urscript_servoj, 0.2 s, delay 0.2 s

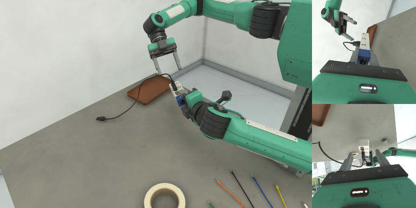R joints 94 108 -94 116 133 -66 -55, 406 -462 166, 32 69 -65, -84 53 15, 71. L joints 60 -7 -67 72 -63 54 -141, 480 -330 132, -43 -87 -22, -12 30 -95, 30. Torso joints 569. Camera 986 63 599, -54 -58 -61, -70 71 -6
servoj([1.6391, 1.8778, -1.6358, 2.0268, 2.3179, -1.1456, -0.9611]) # right
rq_move(90) # right
servoj([1.0405, -0.1143, -1.1761, 1.2483, -1.1043, 0.9438, -2.4646]) # left
rq_move(186) # left
set_torso([0.569])

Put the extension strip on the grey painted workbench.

servoj([1.6300, 1.9058, -1.6458, 2.0179, 2.3642, -1.1421, -0.9275]) # right
servoj([1.0199, -0.1232, -1.1633, 1.2444, -1.1001, 0.9510, -2.5254]) # left
rq_move(255) # left
